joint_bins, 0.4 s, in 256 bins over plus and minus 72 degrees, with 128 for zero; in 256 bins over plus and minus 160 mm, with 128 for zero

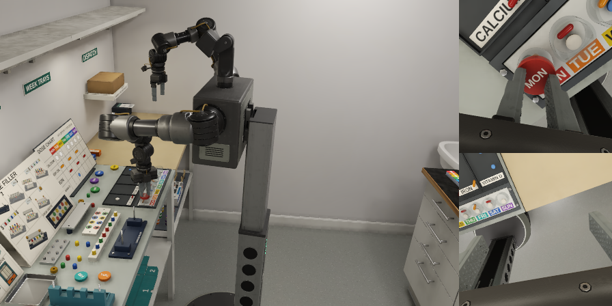R joints -34 136 29 103 -66 32 135, 481 -446 1287, 0 0 -100, 0 -100 0, 110. L joints 82 -5 -118 95 -64 -10 -39, 400 -8 955, 0 0 -100, -75 -66 0, 22. Torso joints 923. Base. Camera -251 1592 1932, 15 -90 -41, -98 -19 5

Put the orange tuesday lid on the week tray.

129 128 128 130 128 127 129 255 140 145 135 157 120 129 145 135 129 128 128 128
